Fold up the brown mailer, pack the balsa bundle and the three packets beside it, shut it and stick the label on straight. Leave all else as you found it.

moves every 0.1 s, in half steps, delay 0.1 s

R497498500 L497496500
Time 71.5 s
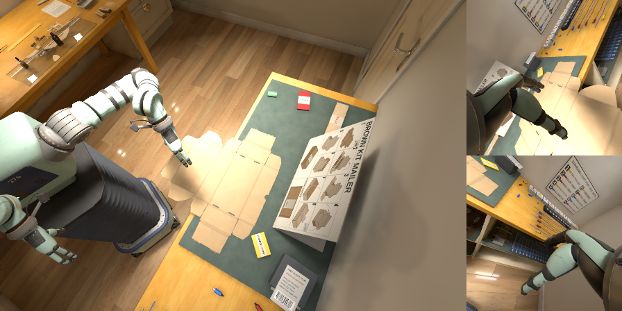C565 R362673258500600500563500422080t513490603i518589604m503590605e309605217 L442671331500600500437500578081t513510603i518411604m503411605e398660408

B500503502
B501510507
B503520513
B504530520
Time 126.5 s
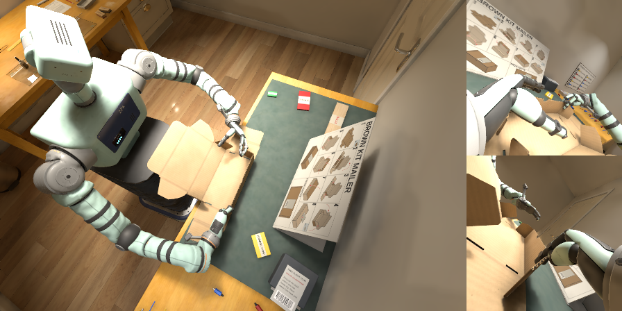C565 R482709290534578553541437566000t512564588i517533602m503543604e392705265 L485693346456515412412512546081t513510603i517412605m503411605e439701453

Ri498482488
Rt504504499
hold
L496500502t500496501i500505501m500504500
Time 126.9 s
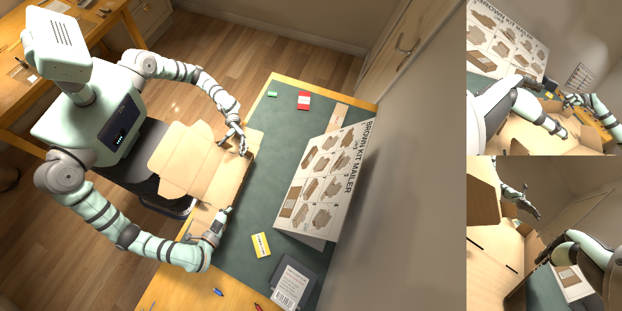C565 R482709290534578553541437567000t512564588i517532601m503543604e392705265 L485693346456515412412512546081t513511603i517412605m503410605e439701453

Ri498484488 L487504510t500490501i500510501m500510500
Rt504504499 L481506518500502500500t500487501i500511500m500512500
L480506520500504500500m500512500
Ri498485490 L478508518500504500500t500492499i500507499m500512500
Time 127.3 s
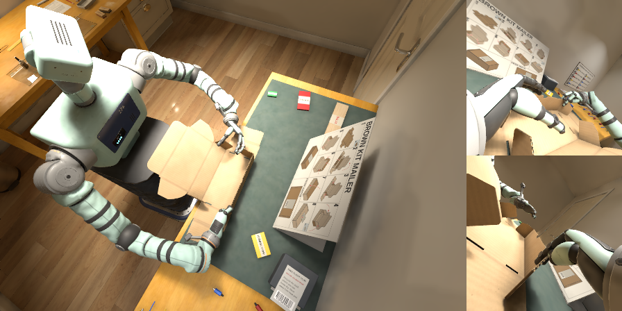C565 R482709290534578553541437566000t512565588i517531600m503543604e392705265 L481695350454515412413512547062t513498606i517424606m503422605e435702455

L477508520500504500500t500495499i500510500m500512500
L478508521500504500500t500491500i500505500m500505500
Ri498483488 L480508520500504500500t500496500i500505500m500504500
L481510515500504500500t500497500m500502500
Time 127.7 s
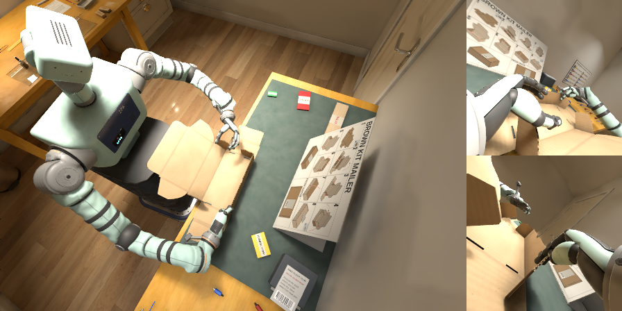C565 R482709290534578553541437566000t512565588i517533601m503542604e392705265 L477697355452516414414512550046t513491605i517432605m503432605e430703459

L484516511t500497500
L489522507i500502500
L492526504t501486498i500509499m500505499
L498524499t500498500i501500500m500501500
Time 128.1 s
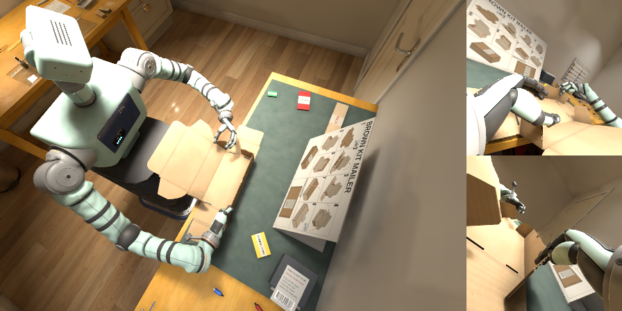C565 R482709290534578553541437566000t512565588i517532601m503542604e392705265 L474702357451515414414512550038t513486605i517436605m504435605e425705459

L511516493t500501500m500499500
L519504489
L524496488t498503500m500499500
L527492485
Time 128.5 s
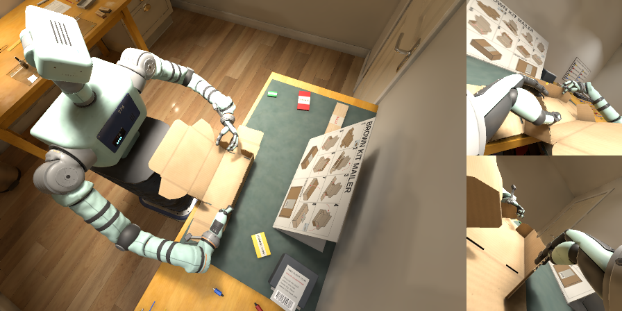C565 R482709290534578553541437566000t512565588i517531601m503542604e392705266 L478704355451515414415512551041t516488605i518434605m503434605e428706456

L528492484t495500500
L527496485t494499500
L527498485t494498499
L527502485t493498499
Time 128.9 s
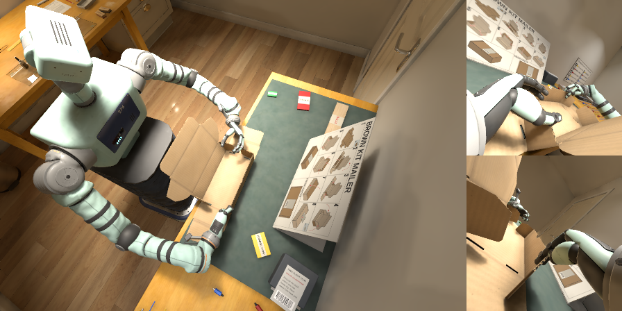C565 R482709290534578553541437566000t512565588i517531601m503542604e392705266 L484703352451515414415511551042t515488605i518434605m503434605e433706452

L525504484t493498499
L522508484502502501500
L517512485505510509500t493499500
L509512489506514515500
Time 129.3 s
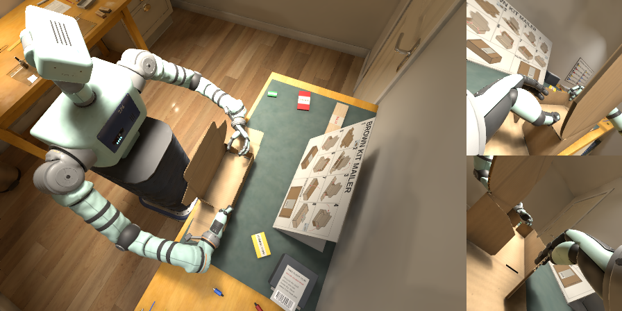C565 R482709290534578553541437566000t512565588i517531601m503542604e392705266 L489704349447515416416508554039t514486604i518434605m504435605e439705447

L505508494t493500500
hold
Lt495499499m498499500
hold
R499512502t504501500i498487491m502490494
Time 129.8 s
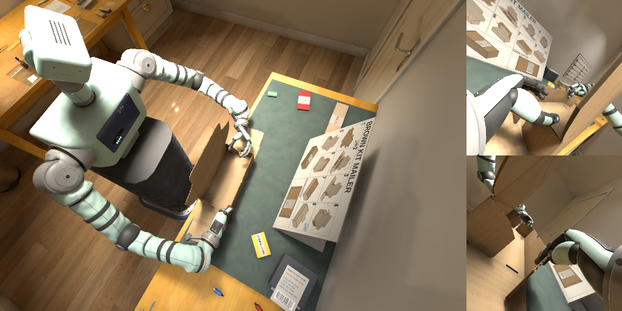C565 R482709290534578553541437566000t512565588i517531601m503542604e392705266 L489704348444515418418505557040t512487604i518434605m505435605e441704447

R500502500t501488508i500498498m501498497
R501490498t500473513i501516504m501509500 Lm497498500
R501474498t501462515i501524505m502514501 Lt496500500
R498460496498502503500i501524504m501515502
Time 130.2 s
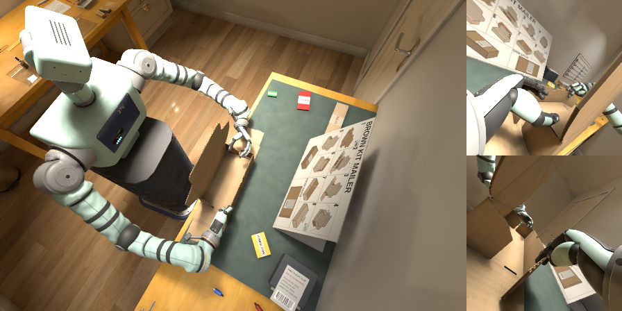C565 R482708290533578553541438567000t511561590i517535601m503543602e392705265 L489704348444515418418505557040t512487604i518434605m505435605e441704447

R496456492494506505500t499467514i501528505m501516503 Lt496499500
R492462484489516511500t501470511i501518504m501508502 Lm496499500
R485476471478528521500t502484504i500505501m500501500e476486466 L500508500m496499500
R479486458471538528500m500498500e472478458 Lm496499500
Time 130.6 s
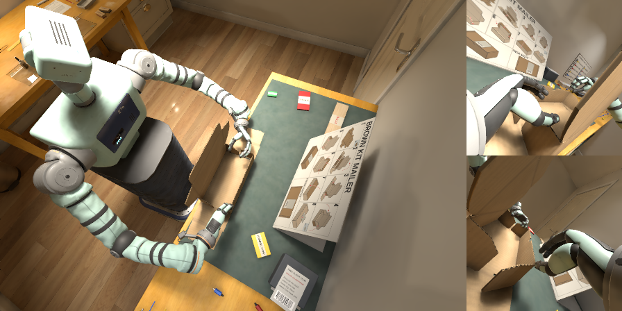C565 R480699285531586540555450567021t511525604i518559605m503558606e390701258 L489704348444515418418505557041t512488605i518434605m505434605e441704447

R479488456469542529500t501497500i500498500e474468452 Lt497498500m496499500
R483490464474536523500e482468461 Lm496499500
R491494483486518512500 Lm496499500
R498498496
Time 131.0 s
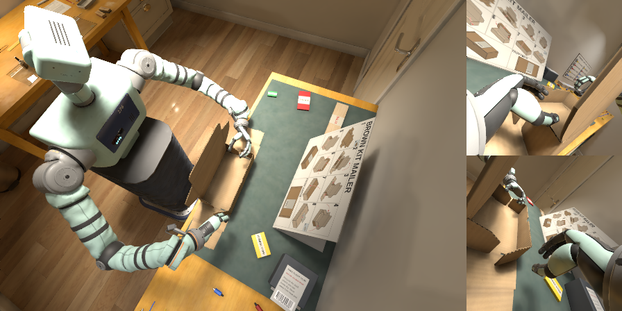C565 R476698277523596517577472557022t512523604i518557605m503557605e386695250 L489704348444515418418506557040t512487605i518434605m504434605e441704447

Lt498499499
Lm496500500
R499506504500496500500t500504500i500496500m500495500 L500508500502500507500
R499520512500490500500t500505500i500495500 L500506500504500511500
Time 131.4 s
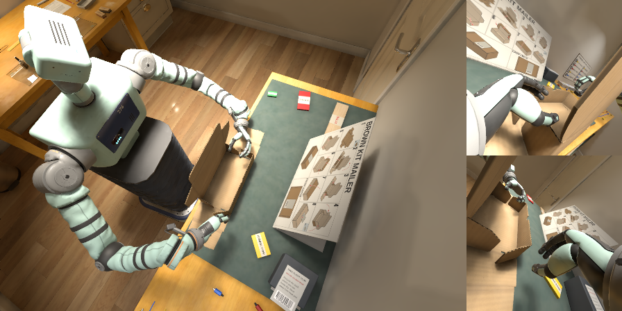C565 R476698277523596517577472558021t512523604i518557605m503557605e386695250 L489704348445516418418506557040t512486604i518434605m503434605e441704446

R498532516502486501500i500495500m500495500 L501506498503500512500t499500500
R499538512500488503500t500504500i500495500m500494500 L501508498501500511500
R499538507t500504500i500495500m500495500 L500508500
R499534504500498500500t500504500i500495500m500494500 Lm496499500
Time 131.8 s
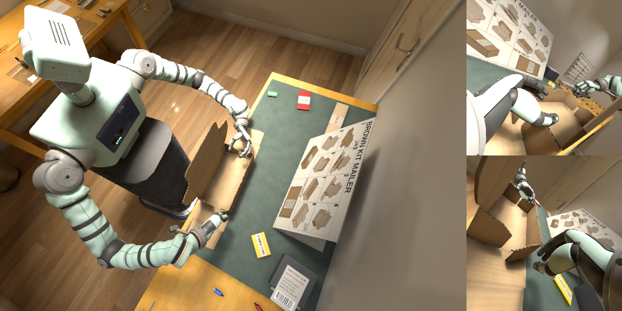C565 R475707280520596519572473564008t513529604i518550605m503549606e385698253 L489704348444515418418502557040t511487604i518434605m503435605e442702447

R494528508500492500500t500504500i500495500m500494500 Lt500500501
R486520522500478500500t500504500i500494500m500494500
R483512535500470500500t500504500i500495500 Lt501500500
R485504542500474500500t500505500e513506510
